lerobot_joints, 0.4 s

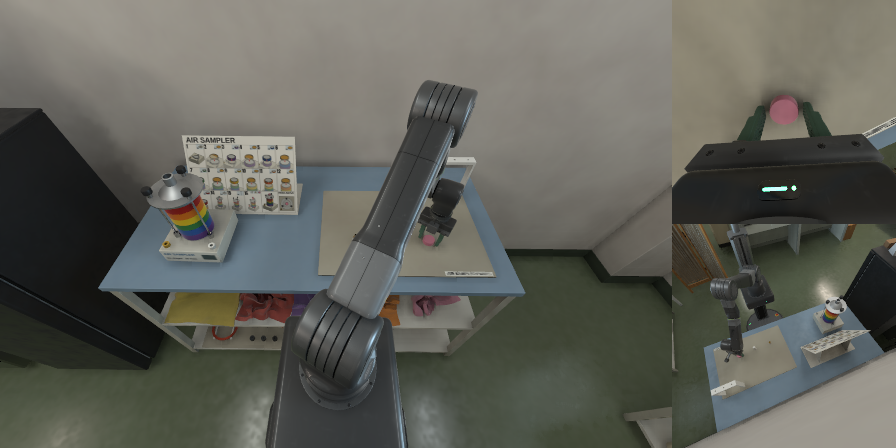R joints 29 67 74 0 38 6, 519 -330 787, 0 1 -100, -57 -82 0, 54. Torso joints 533. Base. Head 1 49. Camera -90 -1 1571, 65 1 -76, 2 -100 0
{"j1.pos": 29.1, "j2.pos": 67.3, "j3.pos": 74.4, "j4.pos": 0.3, "j5.pos": 38.3, "j6.pos": 5.7, "grip.pos": 49, "t1.pos": 533.0, "forward.pos": 0.0, "left.pos": 0.0, "turn_left.pos": 0.0, "pan.pos": 1.0, "tilt.pos": 49.2}

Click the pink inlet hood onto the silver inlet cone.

{"j1.pos": 29.1, "j2.pos": 67.8, "j3.pos": 74.3, "j4.pos": 0.4, "j5.pos": 38.1, "j6.pos": 5.7, "grip.pos": 29, "t1.pos": 533.0, "forward.pos": 0.0, "left.pos": 0.0, "turn_left.pos": 0.0, "pan.pos": 0.9, "tilt.pos": 49.2}
